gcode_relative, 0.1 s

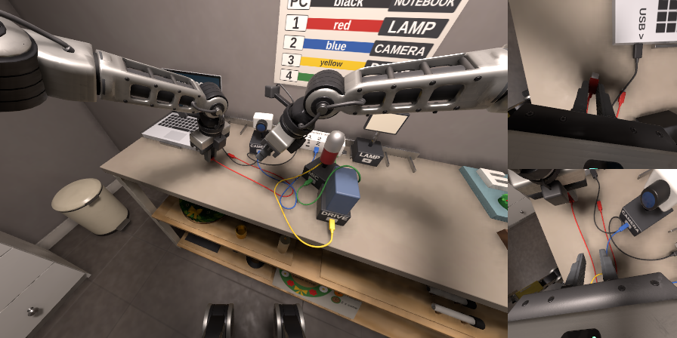R 469 -28 126, 29 43 -85, 83 -56 0, 26. L 540 143 52, 17 22 -96, 81 -59 1, 15. Base. Head 0 46. Camera 121 0 422, 70 0 -72, 0 -100 0

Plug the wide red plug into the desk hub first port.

T1 G91 G1 X18.7 Y14.9 Z-4.8 A-1.2 B0.6 C0.5 S26.4
T2 G91 G1 X-5.0 Y19.1 Z4.8 A0.0 B0.0 C0.0 S0.0
